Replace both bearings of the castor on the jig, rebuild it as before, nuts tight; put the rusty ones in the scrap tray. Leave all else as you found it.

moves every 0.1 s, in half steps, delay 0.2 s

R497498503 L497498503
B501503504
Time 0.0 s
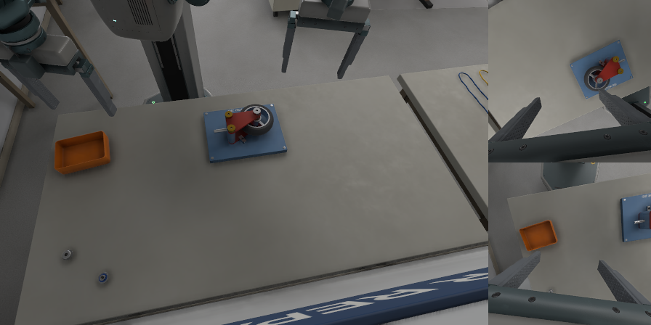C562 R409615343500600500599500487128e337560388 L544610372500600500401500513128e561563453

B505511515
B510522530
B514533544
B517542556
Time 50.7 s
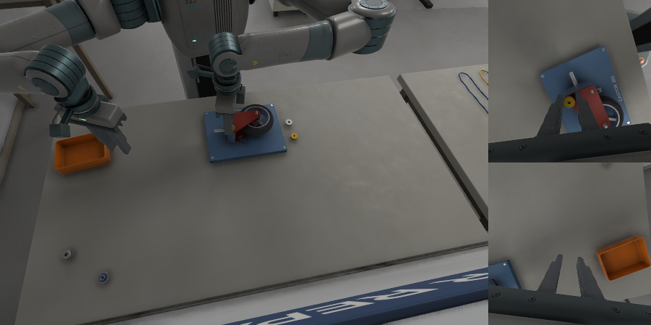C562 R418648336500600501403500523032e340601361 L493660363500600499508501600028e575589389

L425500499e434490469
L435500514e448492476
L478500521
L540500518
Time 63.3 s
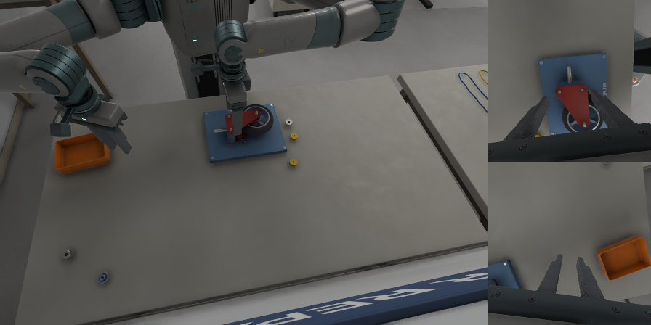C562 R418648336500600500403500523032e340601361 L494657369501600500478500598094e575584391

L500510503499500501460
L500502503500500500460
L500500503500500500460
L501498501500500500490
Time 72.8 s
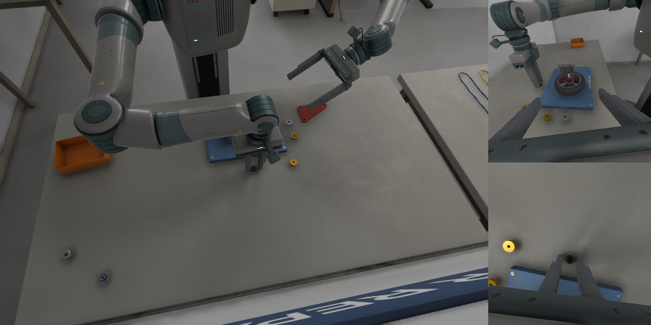C562 R511679339500600500404500473030e427612331 L546650393418547466462500592128e632614495

R502404595500466500500e526440505 L470504491e502498469
R504410613500464500500 L443510480
R503420623500464500500 L421516470499500499500
R503442629501462501500 L404522463
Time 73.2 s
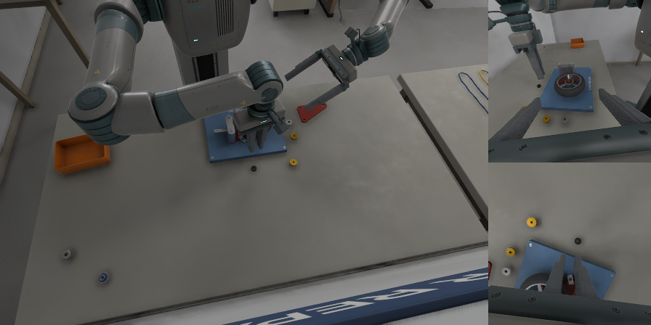C562 R512663351500600499410500457020e429603331 L543651392418547466462499592128e632614494

R502468630501464501500 L399524461
R503504606501468501500 L401530463
R501534572503474500500 L408536467e486510394
R499550537503484500500 L420540469
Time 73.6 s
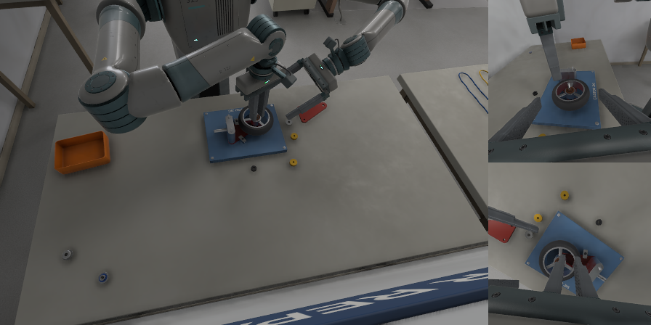C562 R513654373500600499421499438020e437595333 L528655386418547466462500592128e632616479

R496552516 L433540476
R497544506 L451534482
R499534501 L470526491
R499520501 L484516496
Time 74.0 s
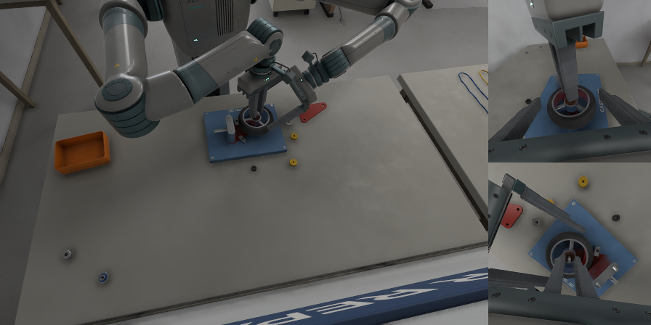C562 R513662380500600500427500431020e442600334 L514662380418547466462500592128e630618462

R499510501500500500480 L492508500500500500460
L496502502500500500460
L497500500500500500460
L497500500500500500490
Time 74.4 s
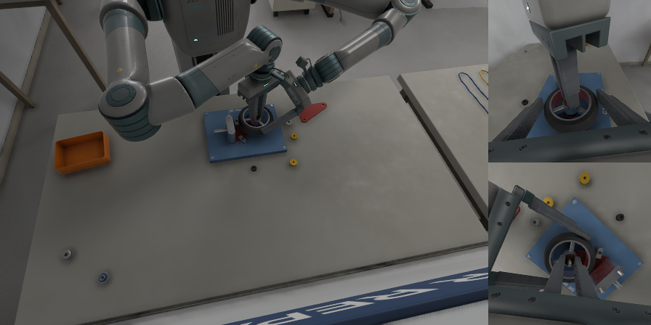C562 R513666380500600500427500431012e442603333 L512665379418547466462500592118e629619457

L497500500501500499490
L497500500501500499490
hold
L497500500500500500500
hold
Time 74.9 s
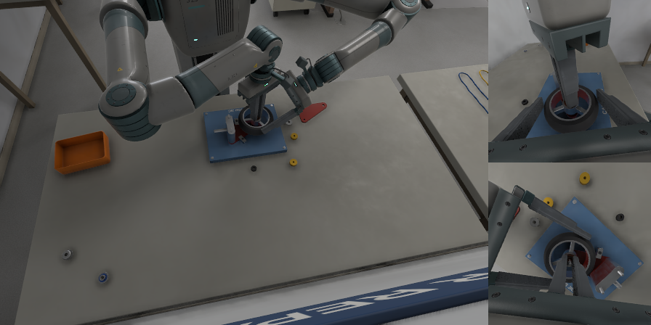C562 R513666380500600500427500431012e442603333 L512665379419547466462500592118e629619457

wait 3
R497496500 L497504500
R497490500 L497508500
R499484501 L497512500
R499480501 L497518500
R499476501 L497522500
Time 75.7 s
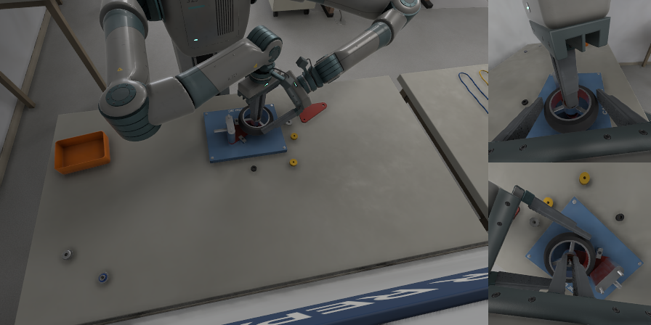C562 R513666380500600500427500431012e442603333 L512665379418546466462500592118e629620457

R499472501 L497526500
R499468501e497478500 L497530500
R499466501e499472501 L497532500
Re497476500
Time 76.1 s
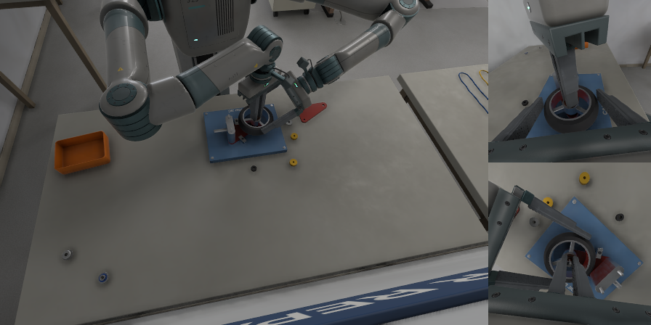C562 R513666380499600500427499431012e443603334 L512665379417545466462500592118e629621458

hold
hold
hold
R499474501499546499500 L496526502
R499480501499590499500 L496522502
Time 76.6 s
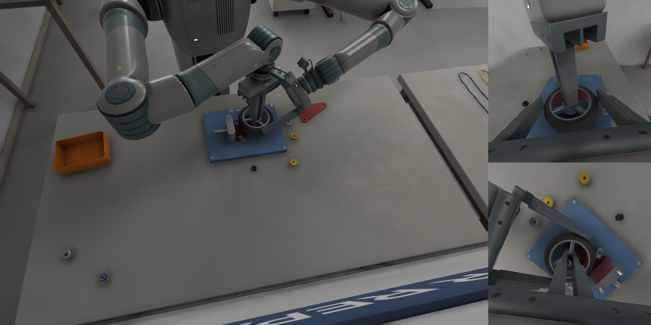C562 R513666380500600500427500431011e442602333 L512665379417544465462500592118e629622459

R499480501500626500500
R497478500500636500500 L496524502
R497476500500638500500 L497528500
R497474500500638500500e496466502 L496530502
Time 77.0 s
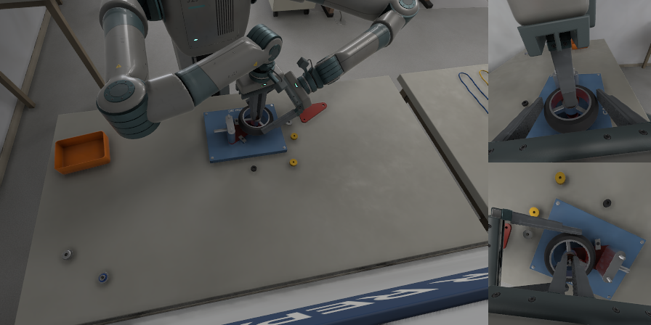C562 R513665380500600500406500466011e442601334 L512665379417545466462500593118e629621458

R497476500500636500500e497462503 L496532502
R494482500500636500500 L497534503
R494496500501636501500 L496536502
R494496500501628501500 L496538502
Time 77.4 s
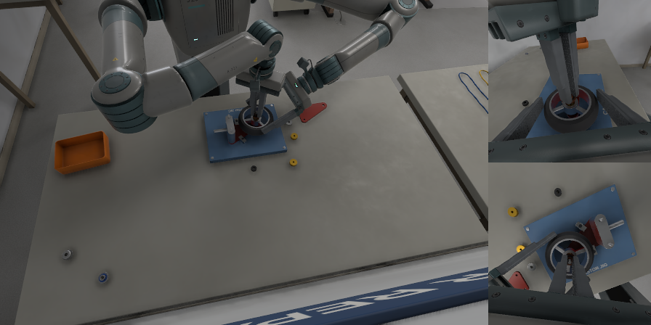C562 R513662380500600500411501546011e442596334 L512665379417544465462500592118e629622458

R494498500503590503500
R494500500501546501500
hold
hold
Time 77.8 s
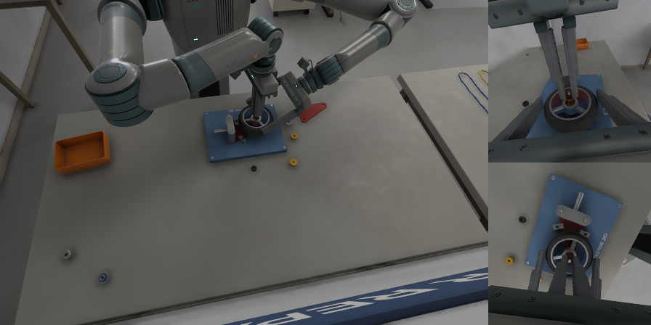C562 R513661380501600499467501594011e441592334 L512665379417543465462500592118e629623459

hold
R493490502 L497520503
R493476502 L497504503e498476485
R490460502 L497500503
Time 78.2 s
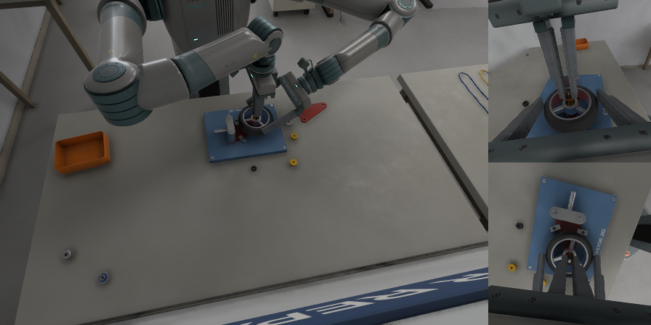C562 R513661380501600500473501596011e441592334 L512665379417543465462500592118e629623459

R482454499 L496498502504502493510
R450458492
R417468483
R384482475
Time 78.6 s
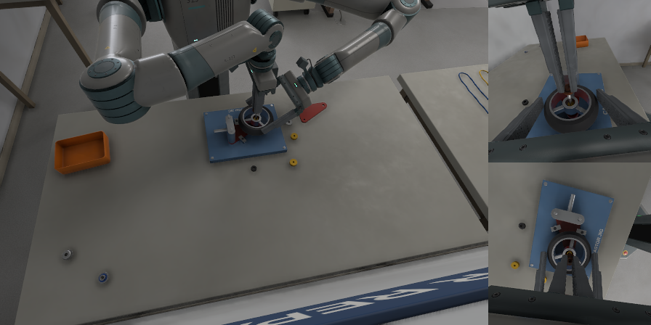C562 R513655380501600500473500596011e440589335 L512665379418547466462500592120e629620457

R367492470501498501500
R357500469e350506494
R356506467500498503500e344510503 L499500501
R354510469
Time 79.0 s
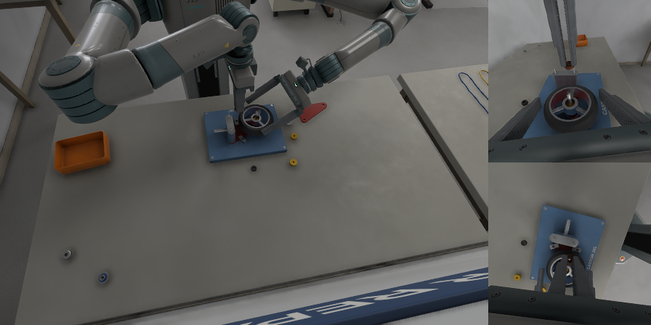C562 R496651376501600500472500596011e422587332 L511665379418547467462500593128e629619457

R356514467500498503500
R361516456
R368518446
R368516440499498501500
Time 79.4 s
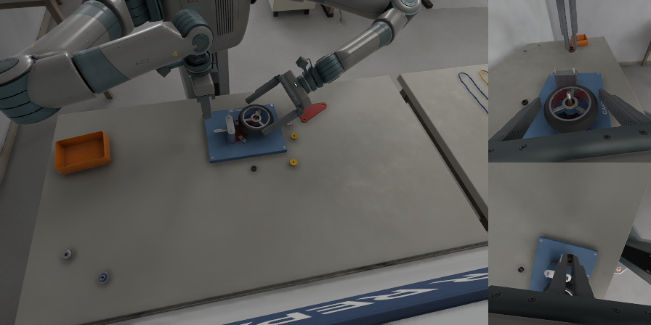C562 R471652369501600500471500596011e394589333 L512665379418547467462500593128e629619457

R365516440499498501500
R358514447
R353516456499498501500
R349514469
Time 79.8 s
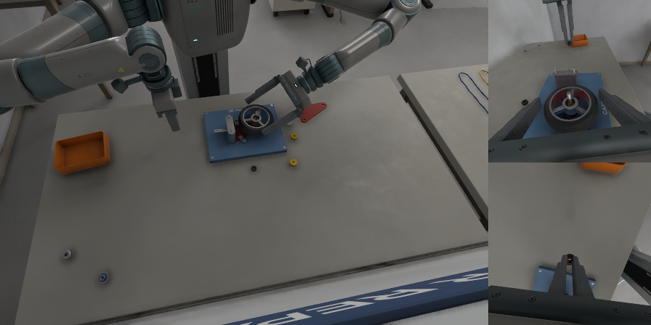C562 R448655359500600500470500595011e365596343 L512665379418547467462500593128e629619457

R349516480499498501500
R351514493
R354516501
R357514495499498501500
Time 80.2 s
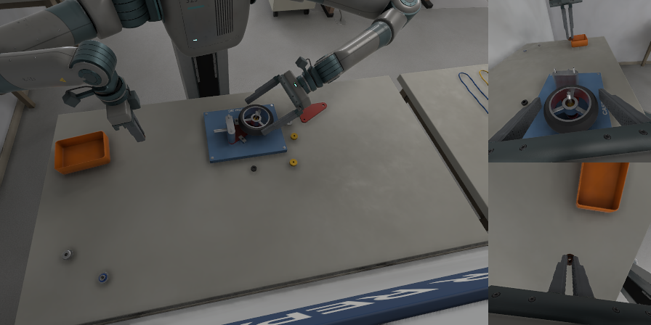C562 R422658352500600500469500595011e338602362 L511665379418547467462500593128e629619457

R359514484
R360514474
R363514471499498501500e453510604
R373514472e465510585
